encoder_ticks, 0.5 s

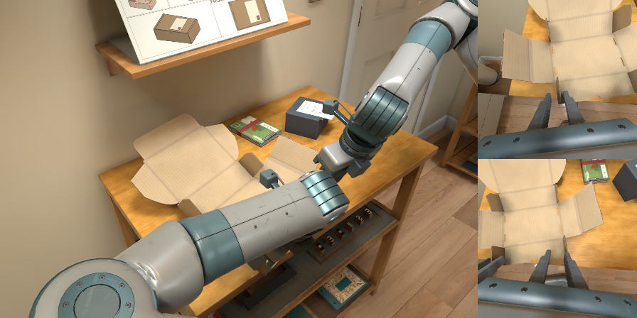R joints 125 30 -105 131 -87 76 -64, 501 -96 100, 37 0 -93, -26 -96 -10, 34. L joints 112 31 -100 135 80 -84 106, 509 103 52, 42 1 -91, 2 -100 0, 31. Torso joints 527. Base. Camera 224 455 668, 54 -57 -62, -74 -67 -3
3467,2385,849,3541,1056,2913,1316,34,3325,2397,908,3586,2958,1091,3257,31,527,0,0,2048

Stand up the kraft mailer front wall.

3474,2332,858,3495,1095,2909,1629,34,3315,2396,901,3590,2945,1093,3264,0,527,0,0,2048
